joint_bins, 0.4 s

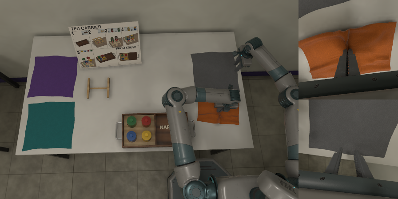R joints 92 10 -96 40 96 -88 -62, 811 -145 73, 0 0 -100, 100 2 0, 35. L joints 94 14 -104 104 91 -76 84, 533 -17 14, 0 0 -100, -9 -100 0, 3. Torso joints 636. Base. Camera 141 436 1417, 32 0 -95, -1 -100 0

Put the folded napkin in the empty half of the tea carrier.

128 129 128 129 128 128 129 70 135 129 134 131 136 122 128 6 128 128 128 128
